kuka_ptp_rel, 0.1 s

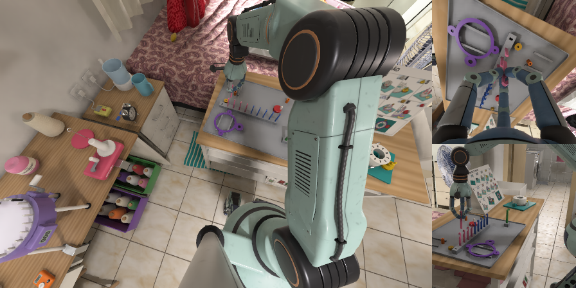R joints -28 38 76 -4 59 40, 517 280 168, 0 1 -100, 98 -19 0, 3, tips 0 -10 146, 9 5 146, -8 4 146. Torso joints 280. Base. Camera 26 225 704, 35 10 -93, 26 -96 0

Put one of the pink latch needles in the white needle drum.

PTP_REL {A1 2.27, A2 -2.10, A3 3.71, A4 0.32, A5 -1.60, A6 0.84}
GRIP(0.0)
